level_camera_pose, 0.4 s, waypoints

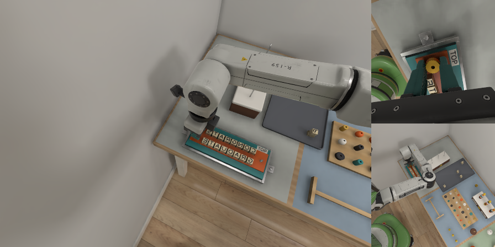R 40 503 216, 0 100 0, 53 0 85, 26. Base. Head 11 64. Camera 1350, 0 90 43, 100 0 0
R510626304500600500553500585026 B500500500 E500500

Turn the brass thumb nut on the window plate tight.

R510625304500600500553500585039 E501500
